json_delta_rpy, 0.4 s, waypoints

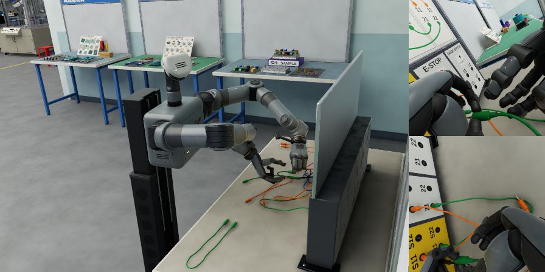R 509 33 154, 90 40 -17, 1 -42 -91, 36, tips 17 20 124, 26 73 124, 6 73 125, -13 40 67. L 563 42 141, 0 -37 -93, -33 88 -35, 0, tips 16 -33 107, 25 -55 108, 6 -45 63, -13 -42 57. Base. Camera 781 -1372 921, -37 85 -39, 92 38 -6

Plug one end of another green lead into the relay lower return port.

{"right": {"position": {"x": 3.8, "y": 2.0, "z": -1.7}, "rotation": {"roll": 0.1, "pitch": -0.5, "yaw": -1.0}, "grip": 0.36, "thumb": {"thumb_x": 0.0, "thumb_y": 2.5, "thumb_z": 0.0}, "index": {"index_x": -0.2, "index_y": -1.5, "index_z": 0.0}, "middle": {"middle_x": 0.0, "middle_y": -2.0, "middle_z": 0.0}, "ring": {"ring_x": 0.0, "ring_y": 0.0, "ring_z": -0.1}}, "left": {"position": {"x": 0.1, "y": -0.1, "z": -1.2}, "rotation": {"roll": 0.1, "pitch": -0.2, "yaw": -0.6}, "thumb": {"thumb_x": 2.4, "thumb_y": -8.1, "thumb_z": -3.3}, "index": {"index_x": -1.0, "index_y": 7.6, "index_z": -4.3}, "middle": {"middle_x": 0.0, "middle_y": 0.0, "middle_z": -0.1}, "ring": {"ring_x": 0.0, "ring_y": -1.0, "ring_z": -1.0}}}
